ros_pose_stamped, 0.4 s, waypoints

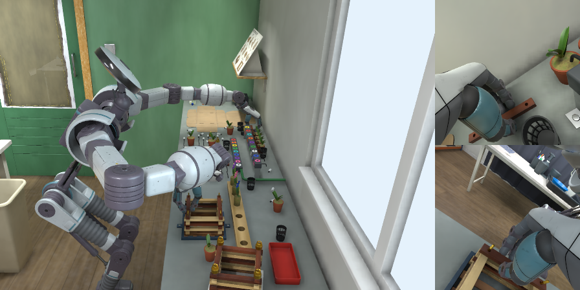R 467 -344 112, -1 1 -100, -100 -5 1, 12, tips 21 41 154, 34 73 155, 9 72 154. L 873 713 21, 0 -1 -100, -100 3 0, 20, tips 21 -37 154, 34 -78 155, 9 -78 155. Base. Camera 507 -1596 976, 5 91 -42, 100 -4 3
right_pose: {position: {x: 0.4667, y: -0.3440, z: 0.1122}, orientation: {x: -0.723, y: 0.691, z: 0.009, w: 0.001}}
right_gripper: {position: 0.0118}
right_thumb: {thumb_x: 0.0213, thumb_y: 0.0406, thumb_z: 0.1535}
right_index: {index_x: 0.0336, index_y: 0.0731, index_z: 0.1546}
right_middle: {middle_x: 0.0090, middle_y: 0.0725, middle_z: 0.1545}
left_pose: {position: {x: 0.8726, y: 0.7134, z: 0.0208}, orientation: {x: 0.695, y: -0.719, z: 0.002, w: 0.003}}
left_gripper: {position: 0.0200}
left_thumb: {thumb_x: 0.0214, thumb_y: -0.0375, thumb_z: 0.1536}
left_index: {index_x: 0.0336, index_y: -0.0781, index_z: 0.1546}
left_middle: {middle_x: 0.0088, middle_y: -0.0777, middle_z: 0.1549}
base: {forward: 0.0000, left: 0.0000, turn_left: 0.000}

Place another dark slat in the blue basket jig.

right_pose: {position: {x: 0.4674, y: -0.3435, z: 0.1127}, orientation: {x: -0.723, y: 0.691, z: 0.009, w: 0.001}}
right_gripper: {position: 0.0157}
right_thumb: {thumb_x: 0.0214, thumb_y: 0.0386, thumb_z: 0.1530}
right_index: {index_x: 0.0338, index_y: 0.0764, index_z: 0.1547}
right_middle: {middle_x: 0.0091, middle_y: 0.0758, middle_z: 0.1546}
left_pose: {position: {x: 0.8730, y: 0.7136, z: 0.0196}, orientation: {x: 0.695, y: -0.719, z: 0.002, w: 0.002}}
left_gripper: {position: 0.0000}
left_thumb: {thumb_x: 0.0214, thumb_y: -0.0432, thumb_z: 0.1533}
left_index: {index_x: 0.0336, index_y: -0.0717, index_z: 0.1546}
left_middle: {middle_x: 0.0088, middle_y: -0.0718, middle_z: 0.1545}
base: {forward: -0.0001, left: 0.0001, turn_left: 0.000}
